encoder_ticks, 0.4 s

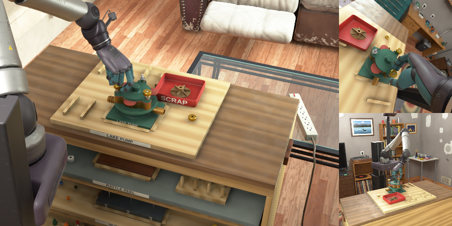R joints -26 45 -53 100 4 51 93, 493 -180 134, 3 9 -100, -39 -92 -9, 30, tips 15 25 124, 24 69 125, 6 69 125, -10 41 65, -22 40 59. Torso joints 786. Camera -941 -431 1107, 80 5 -60, 9 -100 3
1748,2561,1450,3188,2093,2632,3109,30,15,25,124,24,69,125,6,69,125,-10,41,65,-22,40,59,786

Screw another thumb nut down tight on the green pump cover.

1898,2370,1630,3369,1930,2216,2608,30,15,25,124,24,69,125,6,69,125,-10,40,66,-21,40,59,786
